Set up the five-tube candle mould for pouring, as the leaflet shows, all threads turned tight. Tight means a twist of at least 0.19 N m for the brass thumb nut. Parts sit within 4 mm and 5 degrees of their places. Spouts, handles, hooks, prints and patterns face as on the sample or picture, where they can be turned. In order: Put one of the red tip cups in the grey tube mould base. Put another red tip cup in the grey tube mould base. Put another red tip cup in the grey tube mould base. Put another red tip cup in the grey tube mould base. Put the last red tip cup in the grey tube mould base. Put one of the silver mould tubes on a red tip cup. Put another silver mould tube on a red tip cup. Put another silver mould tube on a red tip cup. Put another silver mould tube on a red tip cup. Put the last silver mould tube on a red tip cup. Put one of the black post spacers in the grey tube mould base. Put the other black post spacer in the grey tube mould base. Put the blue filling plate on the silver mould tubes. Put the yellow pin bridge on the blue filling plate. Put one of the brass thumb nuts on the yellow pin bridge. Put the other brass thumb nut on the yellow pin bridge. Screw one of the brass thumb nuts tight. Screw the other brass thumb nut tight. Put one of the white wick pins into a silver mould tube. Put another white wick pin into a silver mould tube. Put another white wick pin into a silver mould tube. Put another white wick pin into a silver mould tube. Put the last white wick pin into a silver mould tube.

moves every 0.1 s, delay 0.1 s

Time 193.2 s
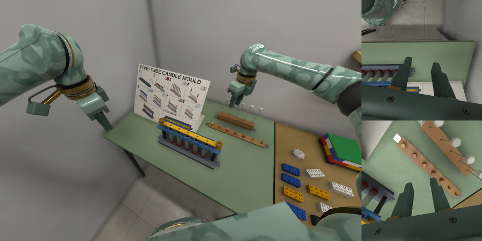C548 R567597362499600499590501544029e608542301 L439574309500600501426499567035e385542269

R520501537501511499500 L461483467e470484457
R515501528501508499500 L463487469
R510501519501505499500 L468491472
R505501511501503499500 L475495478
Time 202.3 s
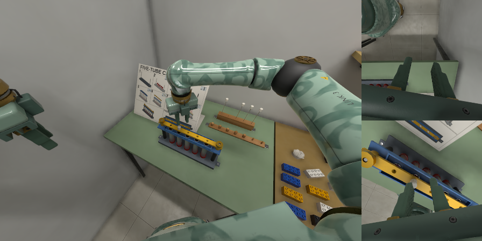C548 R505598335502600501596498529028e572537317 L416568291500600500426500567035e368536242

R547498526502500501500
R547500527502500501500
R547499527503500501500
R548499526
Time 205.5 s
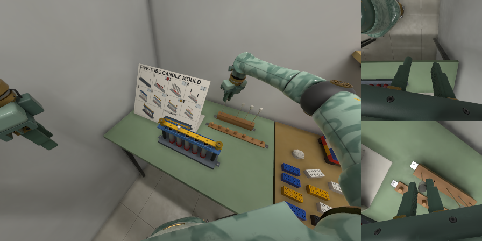C548 R566607385496599516596500528014e594548309 L416567291500600500426500567035e368536242

hold
hold
R500494499500500500497
R500485499500500500497
R500472499500500500506
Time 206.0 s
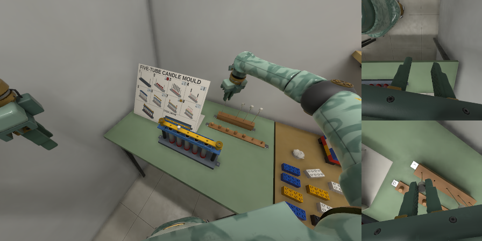C548 R566606385495599516596500528013e594548309 L416568291500600500426500567035e368536242

R499459499
R495452495
R488450490
R479456483
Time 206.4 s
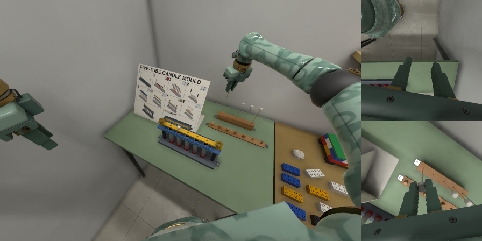C548 R563586383495599516596500528013e596539309 L416568291500600500426500567035e368536242

R470465476500500500500
R463474471
R459482468500500500500
R458486467
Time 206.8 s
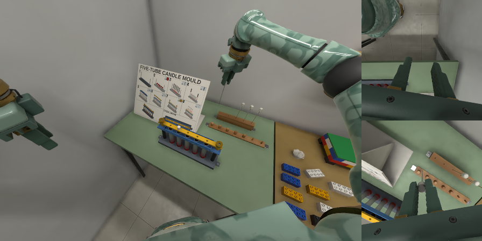C548 R549574372496599516596500528013e597532308 L416568291500600500426500567035e368536242

R458487467
R457487467
R457487467
R457487466
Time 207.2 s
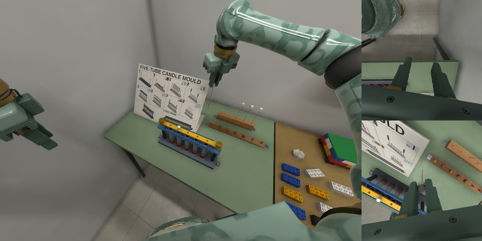C548 R533569359496599516596500528013e594528309 L416568291500600500426500567035e368536242

R457487466500500500500
R456488468
R455489470
R453493474
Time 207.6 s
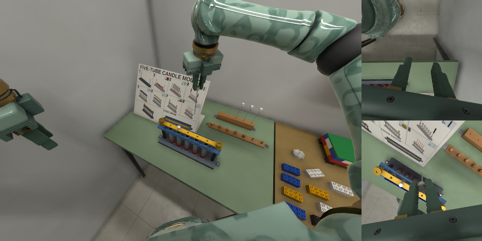C548 R514564346496599516596499528013e585521312 L416567291500600500426500567035e368536242

R451499480
R454504488
R461508495
R471509500
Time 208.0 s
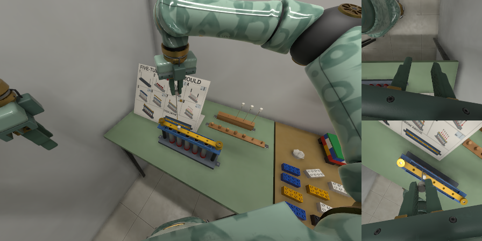C548 R495564338496599515596499528013e569516314 L416568291500600500426500567035e368536242

R481508502501500501500
R490505502
hold
hold
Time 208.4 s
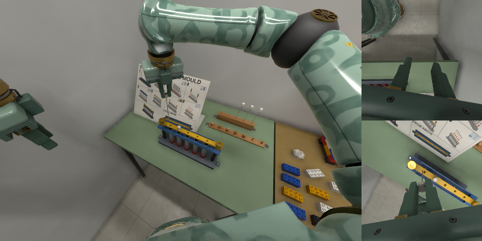C548 R487567339496599516596500528013e560518315 L416568291500600500426500567035e368536242

hold
hold
R502504496500500499500
R504509493499500498500
R504512494
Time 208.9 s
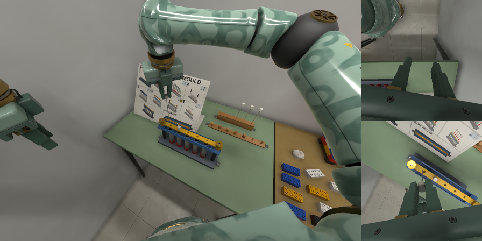C548 R488568338497599516596499528013e560518315 L416568291500600500426500567035e368536242

R502513497500500499500
R501515499
R500518499
R500527500
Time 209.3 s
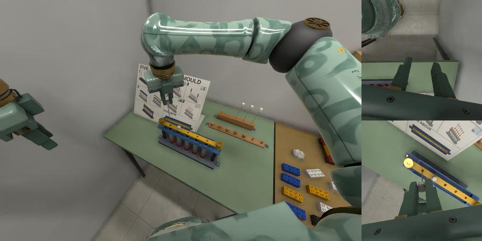C548 R488574337498599515596498528013e560521316 L416568291500600500426500567035e368536242

R501535500
R501540500
R501540500
R501537499
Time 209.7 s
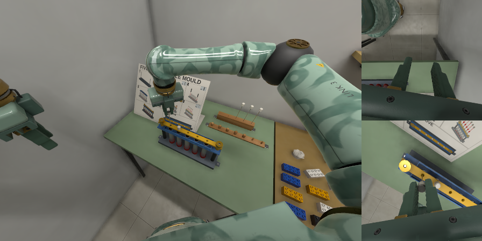C548 R488590337498599515596498528013e560529317 L416568291500600500426500567035e368536242

R500531499
R500524499
R500517499
R500512499
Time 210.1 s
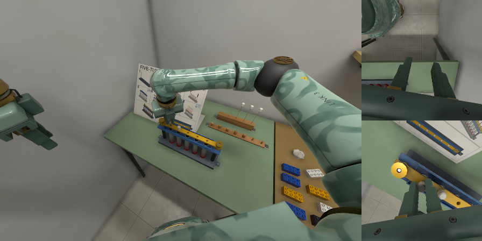C548 R488602337498599515596498528013e560538318 L416567291500600500426500567035e368536242

R500510499
hold
R500501499
hold
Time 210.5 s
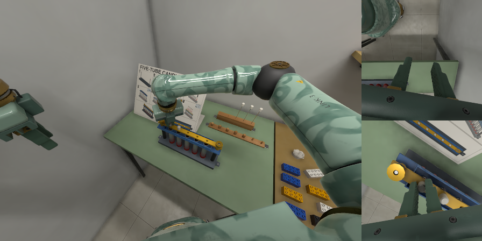C548 R489606337498599516596498528013e560540318 L416568291500600500426500567035e368536242

hold
R499500499500499500510
R499500499500499500508
hold
hold
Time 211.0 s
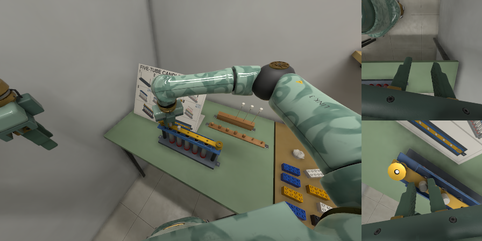C548 R488606337498599516596498529021e560541318 L416568291500600500426500567035e368536242

R501494500
R501485500
R509479503499500500500
R524479509
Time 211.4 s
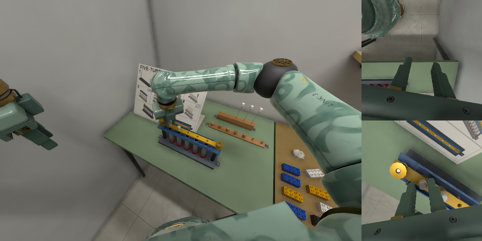C548 R489602337498599515596498529021e560539318 L416568291500600500426500567035e368536242

R538484514498500500507
R547492518497500499500e540502495
R552498520497500499500
R553500520497500499500
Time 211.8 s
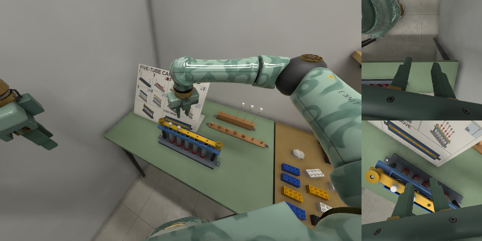C548 R506597344498599512596498529028e573536317 L416568291500600500426500567035e368536242

R552499520497500499500
R552500520
R553500519498500499500
R553500519497500500500
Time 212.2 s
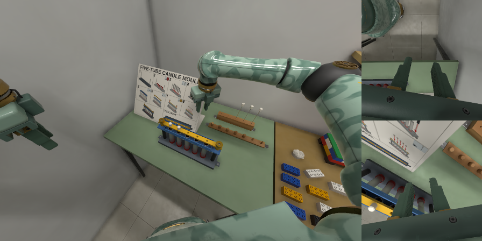C548 R528597353499600509596499529028e590538312 L416568291500600500426500567035e368536242

R552499520497501500500
R552499520497501499500
R552500520498500499500
R552501520498500499500
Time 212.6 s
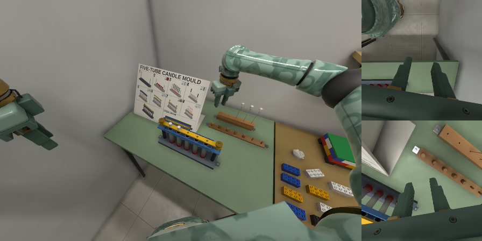C548 R551596361499600505596500529028e600539307 L416568291500600500426500567035e368536242

R552501519498500499500
R551501519498500499500
R547501517498500499500
R541501515498500499500
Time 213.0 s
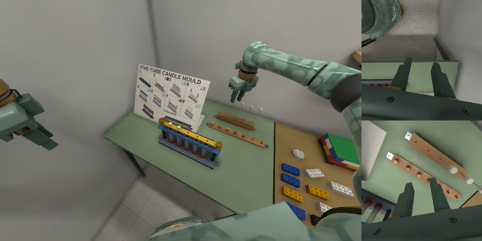C548 R576597371500600501596500529028e604541304 L416568291500600500426500567035e368536242

R531500512
R521500508499500500500
R511500504
R504499502
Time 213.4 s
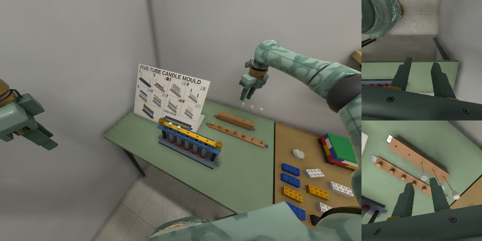C548 R586598374499600499596501529028e603542305 L416568291500600500426500567035e368536242

R500499500501500499500
hold
hold
hold
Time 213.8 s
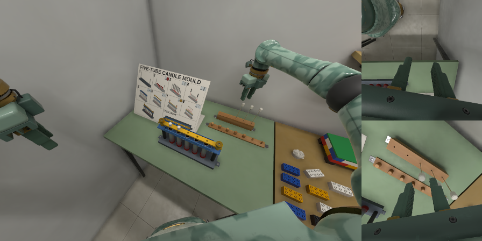C548 R586598375500600500596500529028e603542305 L416568291500600500426500567035e368536242

R500506500
R500513500
R500518499
R500520499
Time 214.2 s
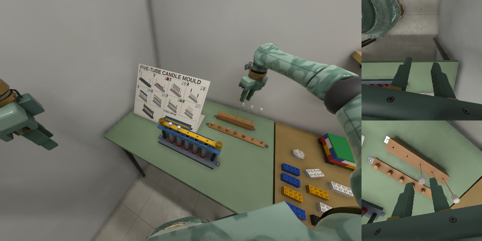C548 R586601375500600500596500529028e603543305 L416568291500600500426500567035e368536242

R500517499
R500511499
R500505499
hold
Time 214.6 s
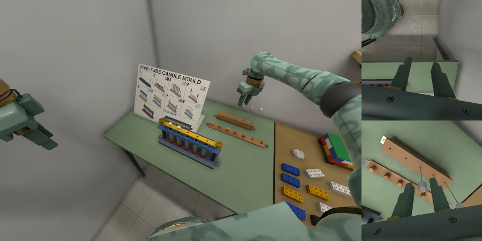C548 R586608375500600500596500529028e603546305 L416568291500600500426500567035e368536242

hold
R500499500500500500482
hold
hold
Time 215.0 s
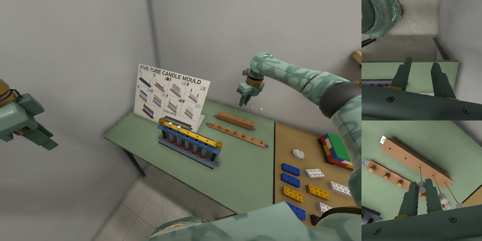C548 R586608375500600500596500529013e603546305 L416568291500600500426500567035e368536242

hold
R500498499500500500497
R500490500500500500497
R500480500500500500506
R498467498
R493458495
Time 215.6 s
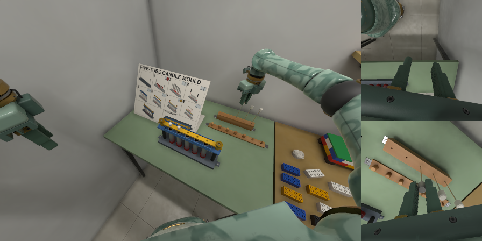C548 R586604375500600500596500529013e603545305 L416568291500600500426500567035e368536242

R478463487
R464473479e505483497
R457480474500500500500
R455482473
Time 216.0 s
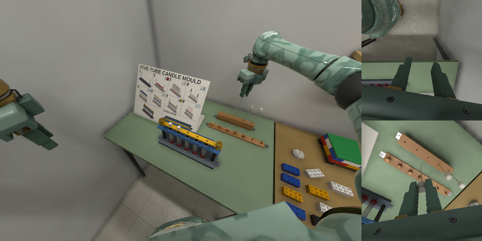C548 R575588368500600500596500529013e606536303 L416568291500600500426500567035e368536242

R454483473
R454483473
R454483473
R454483473500500500500
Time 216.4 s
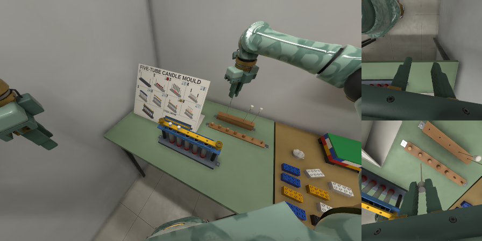C548 R555580357500600500596500529013e603531304 L416568291500600500426500567035e368536242

R454483473
R454482473
R454482473
R454483473
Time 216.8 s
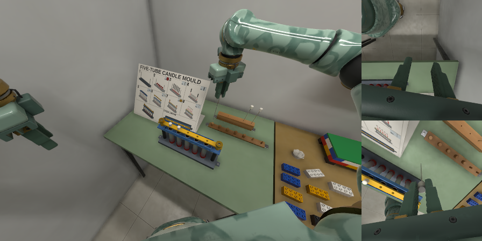C548 R538574347500600500596499529013e598525307 L416568291500600500426500567035e368536242

R454485473
R455488474
R460492477
R467495481
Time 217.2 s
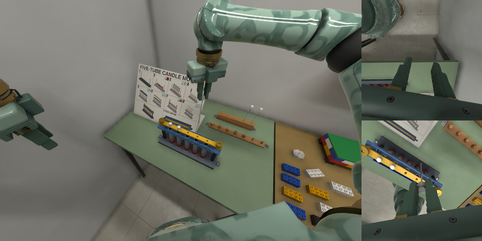C548 R518568335501600500596500529013e585518311 L416568291500600500426500567035e368536242

R477498486
R486500490
R493500495
hold
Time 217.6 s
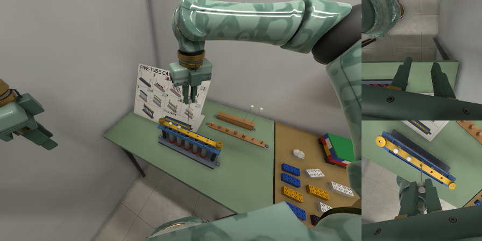C548 R508567329500600499596500529013e577515312 L416568291500600500426500567035e368536242

hold
hold
R502505496501500499500
R503511492500500498500
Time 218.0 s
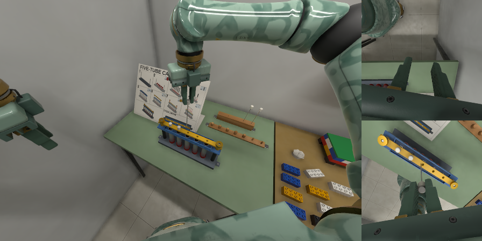C548 R507567329500600499596500529013e577515312 L416568291500600500426500567035e368536242

R503513493
R502512497
R501514499
R501518499
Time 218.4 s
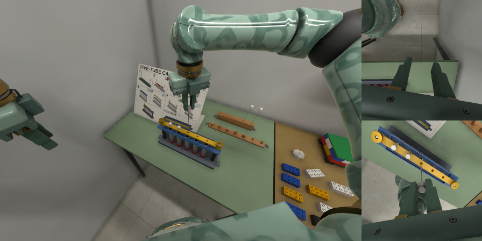C548 R508572327502600499596498529013e577517313 L416568291500600500426500567035e368536242

R501527499e500521505
R500535500
R500540500
R501541500
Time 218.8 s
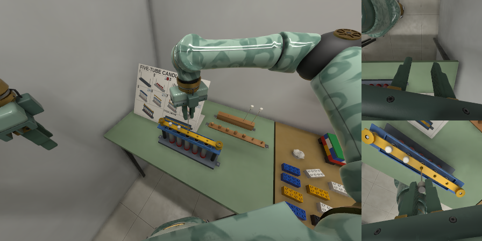C548 R508585327502600499596498529013e578524315 L416567291500600500426500567035e368536242

R501538499
R501532500
R500524500
R500517500
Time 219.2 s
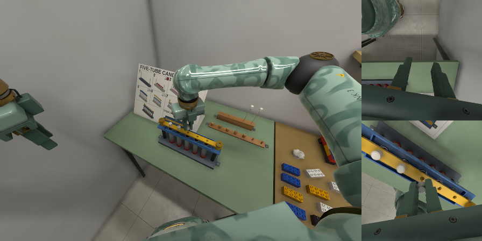C548 R508601327502600499596498529013e578535316 L416567291500600500426500567035e368536242

R500513499
R500510499
R500505499
hold
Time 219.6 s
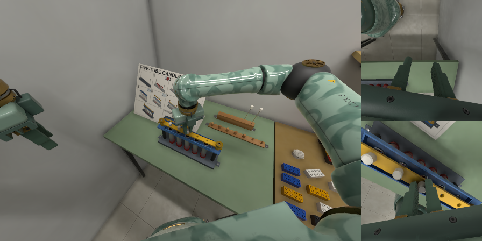C548 R508606327502600499596498529013e577539316 L416567291500600500426500567035e368536242

R500501499
hold
R500500500
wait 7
R500500500500500500510
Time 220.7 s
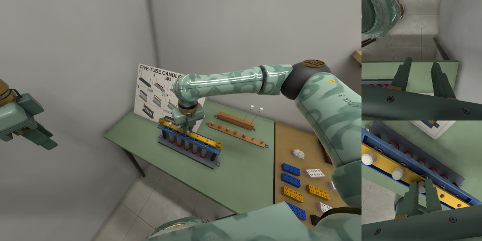C548 R508606327502600499596499529013e577539316 L416567291500600500426500567035e368536242

R500500500500500500508
hold
hold
hold
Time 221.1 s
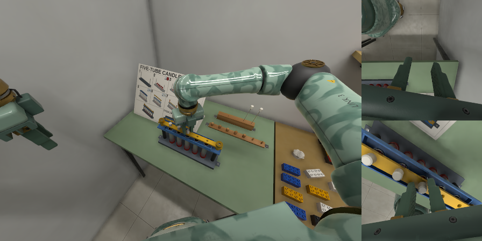C548 R508606327502600499596498529021e577539316 L416567291500600500426500567035e368536242

R500494499
R500486499
R508480503
R521478510500500500507
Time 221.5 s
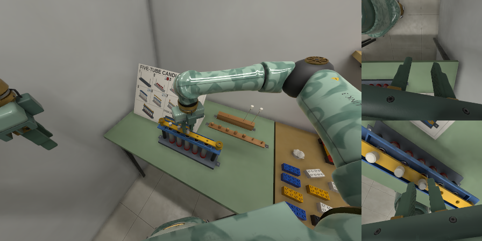C548 R508602327502600499596499529021e578537316 L416567291500600500426500567035e368536242

R534484516
R543492520
R547498522
R548499523
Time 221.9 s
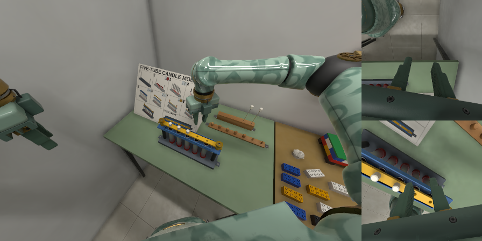C548 R524597334501600499596499529028e589534312 L416567291500600500426500567035e368536242

R548499523
R548499523500500500500
R548499523
R548499523
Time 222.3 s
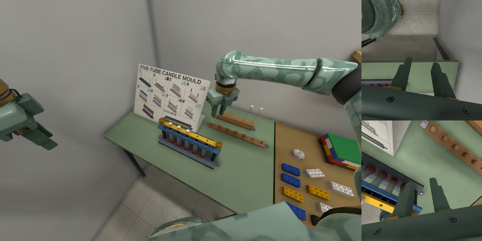C548 R544596344501600499596499529028e602536306 L416567291500600500426500567035e368536242

R547499523500500500500
R547500522
R547500522
R548500523
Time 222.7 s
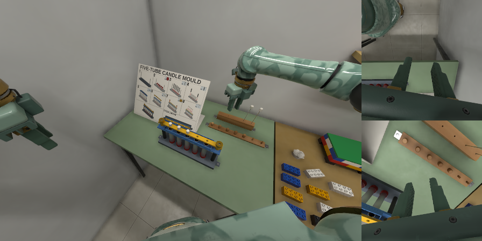C548 R565596354501600499596500529028e610537300 L416567291500600500426500567035e368536242

R547501523500500500500
R546501521
R541501519
R535501517501500500500
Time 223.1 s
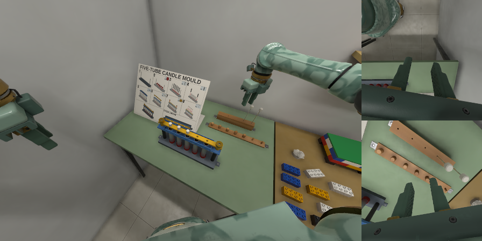C548 R585597364500600499596500529028e612539298 L416567291500600500426500567035e368536242

R526500513
R517500508
R509500505
hold
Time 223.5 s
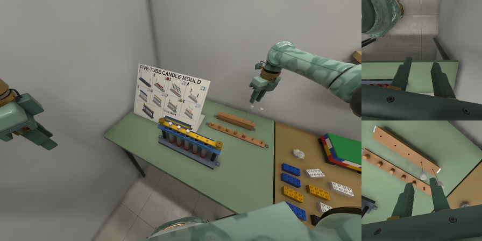C548 R595597369500600500596500529028e611540299 L416567291500600500426500567035e368536242

hold
hold
R500500499
R500506499
R500513499500501500500
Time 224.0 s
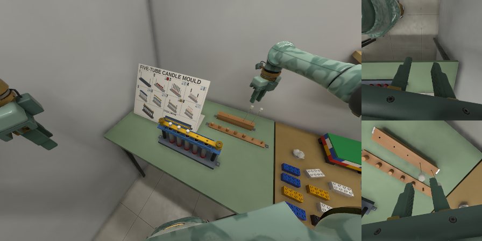C548 R596597369500600500596500529028e611540299 L416567291500600500426500567035e368536242

R500518499
R499520499
R500517499
R500511499
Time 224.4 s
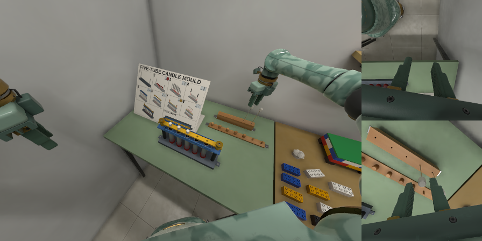C548 R596605369500600500596500528028e611543299 L416567291500600500426500567035e368536242

R500505499
hold
R500500500
R500500500500500500482
